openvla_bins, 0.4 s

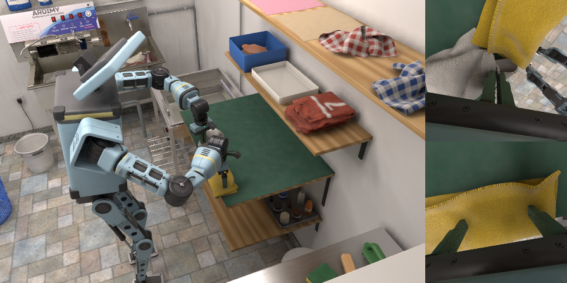R 38 169 1659, 6 76 64, 30 60 -74, 110. L -51 -2 1822, 6 77 63, -82 40 -42, 5. Base. Camera 2092, -5 -77 -64

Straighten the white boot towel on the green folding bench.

128 128 128 128 128 128 255 132 117 137 131 156 151 0 128 128 128
